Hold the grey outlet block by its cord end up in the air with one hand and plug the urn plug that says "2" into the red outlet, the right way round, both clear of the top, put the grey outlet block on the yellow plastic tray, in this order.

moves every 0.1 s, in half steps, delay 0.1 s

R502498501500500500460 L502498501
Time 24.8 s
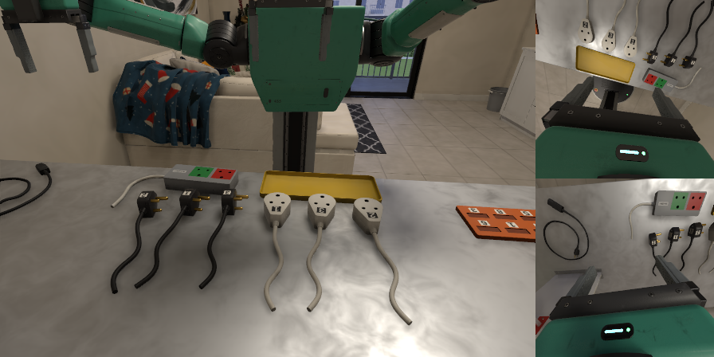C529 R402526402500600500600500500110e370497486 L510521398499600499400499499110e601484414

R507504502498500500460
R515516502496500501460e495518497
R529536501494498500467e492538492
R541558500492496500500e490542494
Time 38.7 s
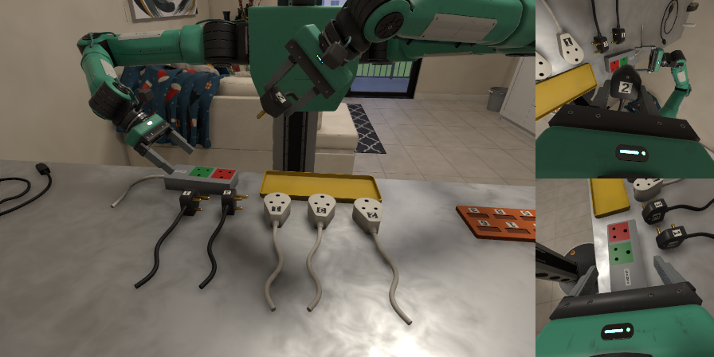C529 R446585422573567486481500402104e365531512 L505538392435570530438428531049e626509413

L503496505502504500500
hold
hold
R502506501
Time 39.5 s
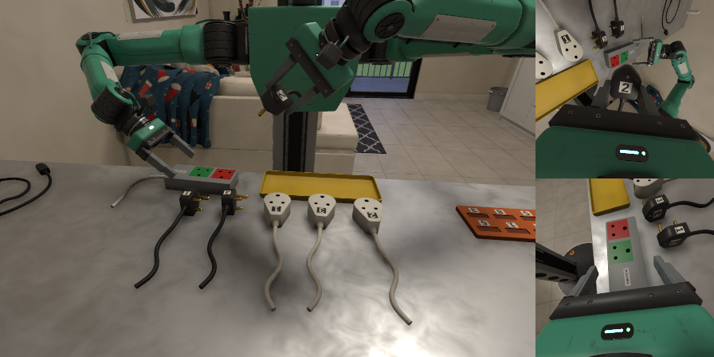C529 R447589422573567486481500402104e365530511 L505537393437569535439428533049e624509412

R515538500
R512530499
R508520500500500502460
R506510500500500500460
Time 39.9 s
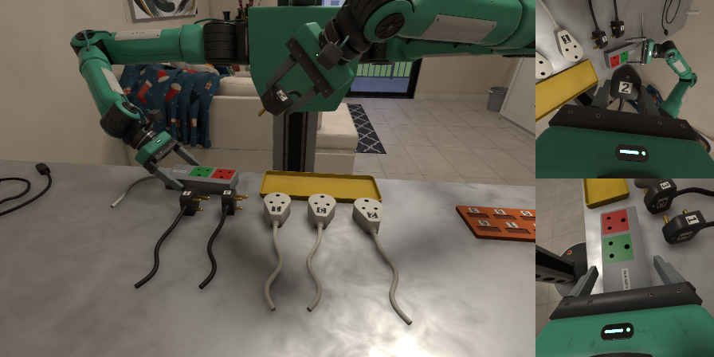C529 R449597422573567485481500402104e364529505 L505537393437569535439428533049e624509412

R504504501500500500460
R502500501500500500460
R502500501500500500490
R502500501500500500490
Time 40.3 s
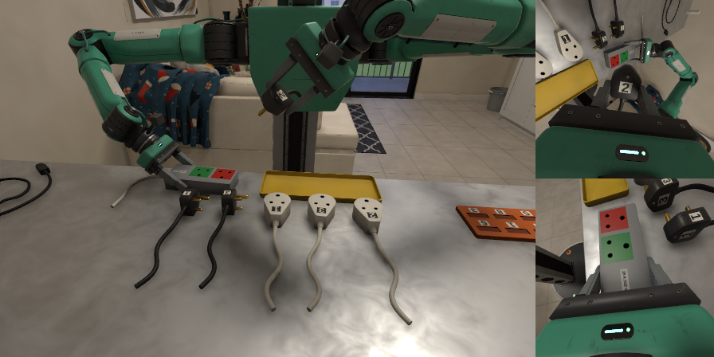C529 R450599422573567486481500402076e364528503 L505537393437569535439428533049e624509412

R502500501500500500490
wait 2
R502492501
R502482501
R504464501499502502500
R508450500499502504500
R515438494502504508500
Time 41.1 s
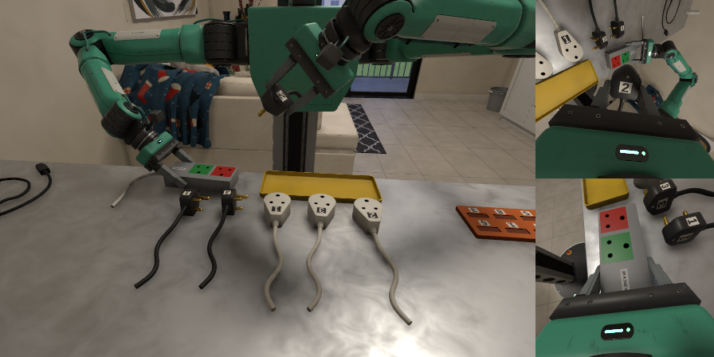C529 R450595421572567485480500402076e364528505 L505537392437569535439428533049e624509412

R521432486505508511500
R530428480506510517500
R535426477509512520500
R537426474510514522500 L501500504
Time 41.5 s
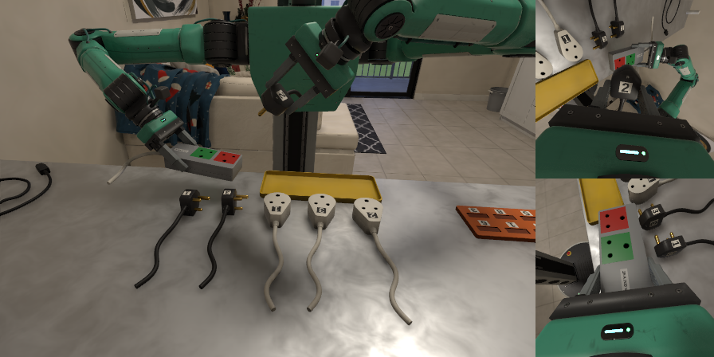C529 R454581419565574484475501403076e364527502 L505537393437569535439428533049e624509412

R537426474508514523500 L497504505
R537424474507512521500 L492508508
R537424476507512521500 L488510511
R537424476508514523500 L488510511
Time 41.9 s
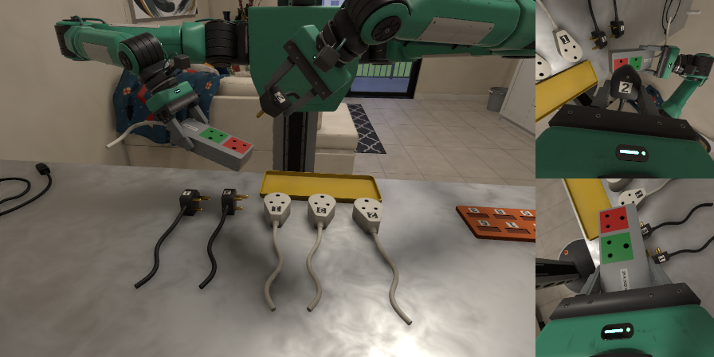C529 R463563412547587483463502407076e368515480 L503539393437569535439428533049e623510412

R535426477508514523500 L488510511
R532434480507512519500 L492508510
R525444483506510515500 L494504508
R518462491502506510500
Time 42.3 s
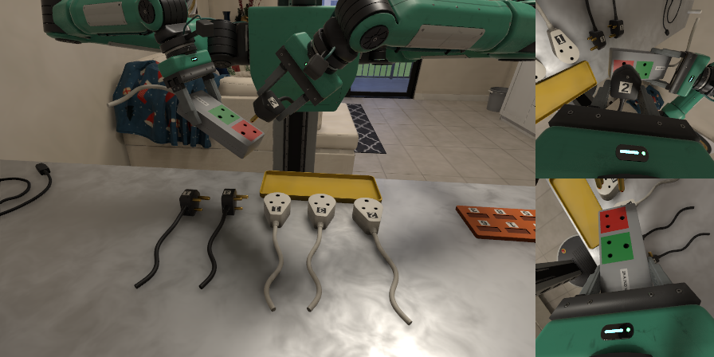C529 R469550407532593484455501411076e374505466 L501541395437569535439428533049e622511411

R510480498501502506500
R504488499
hold
hold
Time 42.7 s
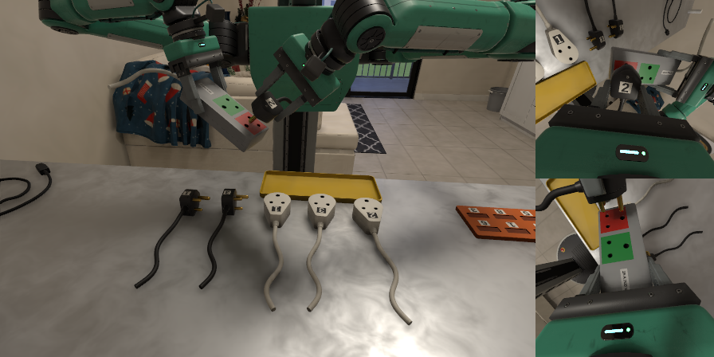C529 R472545406527595485452500412076e378500461 L500541395437569535439428533049e621511411

R503498503
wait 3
R503498503
hold
hold
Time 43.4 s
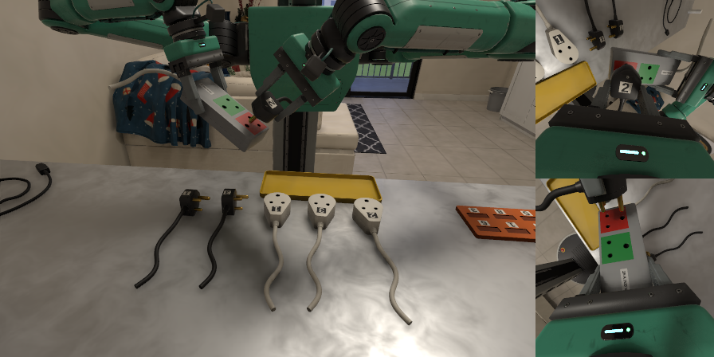C529 R472545406527595485452500412076e378500461 L500541395437569535439428533049e622511411

hold
L501498504497500495500
L499496504495502489500
L496494507491502480500
L494494510487502472500
